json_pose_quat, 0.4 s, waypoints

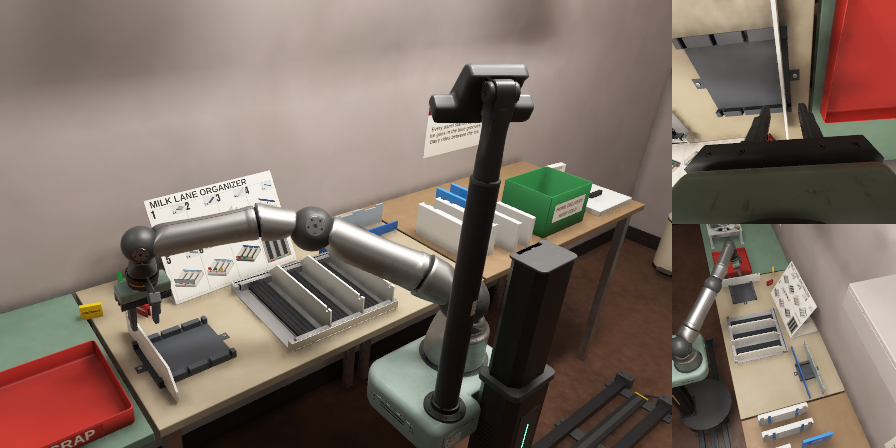R 470 587 127, 17 0 -98, 0 100 0, 40. Base. Camera -598 903 917, 70 -56 -45, -61 -79 5
{"arm": {"position": [0.470, 0.587, 0.127], "rotation": [0.088, 0.000, 0.996, -0.001], "gripper": 0.040}, "base": [0.000, 0.000, 0.000]}

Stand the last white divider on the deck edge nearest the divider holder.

{"arm": {"position": [0.470, 0.587, 0.053]}}
